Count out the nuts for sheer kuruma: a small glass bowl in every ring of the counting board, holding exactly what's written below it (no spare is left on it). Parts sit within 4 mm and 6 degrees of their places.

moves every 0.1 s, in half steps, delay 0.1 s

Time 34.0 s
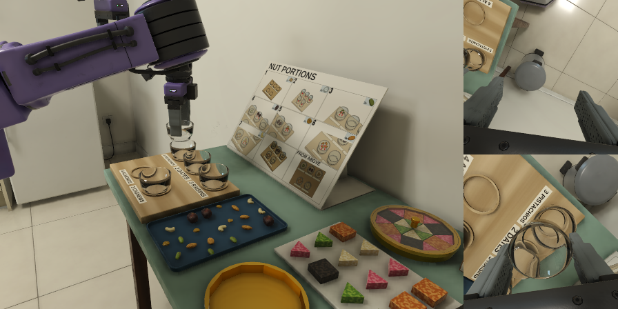C525 R463579458501600501515499599073e476511378 L417533493500600500427500569094e336469475

R385514393
R413540418
R442568444
R469584470
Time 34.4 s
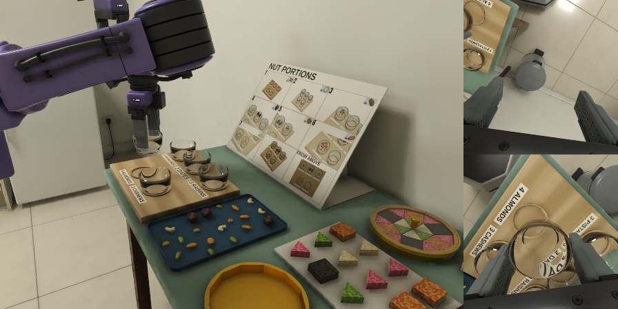C525 R446582443500600501515499599073e479511367 L417532493500600500427500569094e336469475

R487584487
R494564494
R496538498
R499518498
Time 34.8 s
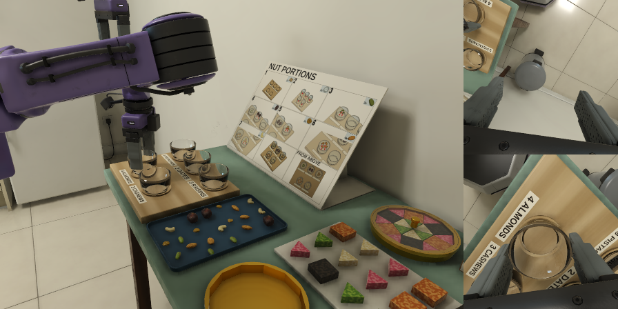C525 R444594441500600500515500599073e480517368 L417533493500600500427500569094e336469475

hold
R500502500
hold
hold
R500500500
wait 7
R500500500500500500510
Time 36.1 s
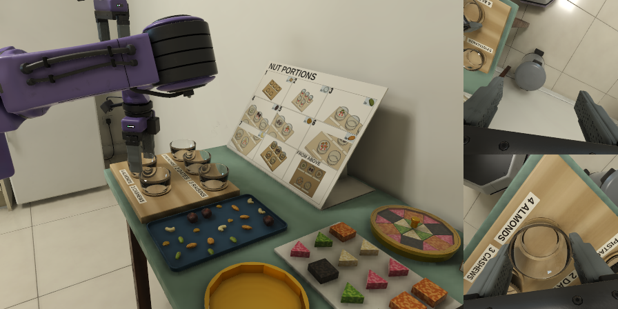C525 R444595440500600500515500599073e480518368 L417533493500600500427500569094e336469475

R500500500500500500509
hold
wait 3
R500474500
R503448501500498500500
